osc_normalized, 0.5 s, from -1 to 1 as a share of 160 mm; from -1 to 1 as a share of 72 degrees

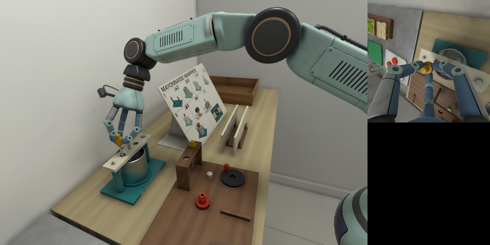R 642 272 186, 1 51 -86, -4 -86 -51, 19, tips 0 -20 146, 14 9 146, -14 9 147. Base. Camera 170 538 498, 56 -68 -48, -79 -61 -6

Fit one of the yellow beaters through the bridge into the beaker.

[0.000, 0.001, -0.229, 0.000, 0.000, 0.000, 0.94, 0.000, 0.000, 0.000, 0.000, 0.000, 0.000, 0.000, 0.000, 0.000, 0.000, 0.000, 0.000]
